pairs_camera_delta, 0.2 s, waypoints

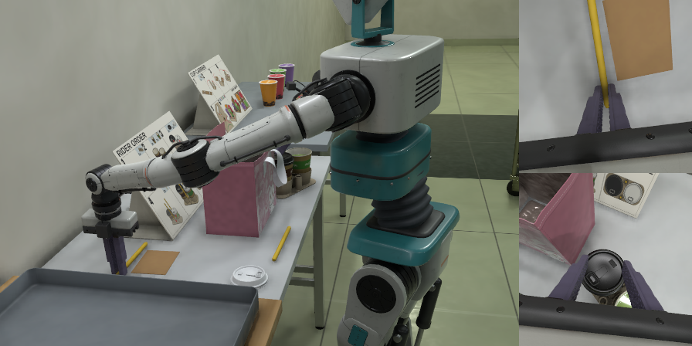R 63 -80 1933, -53 80 28, -5 -35 93, 60. L -359 250 1523, 6 91 42, 97 5 -24, 10. Base. Camera 775, -5 -93 -36

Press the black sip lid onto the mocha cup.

R: position x=+0 y=+6 z=+3 rotation rx=+0.0 ry=+0.0 rz=+0.1 | L: position x=+0 y=+0 z=+0 grip=-2 | base forward=+0 left=+0 turn_left=+0.0
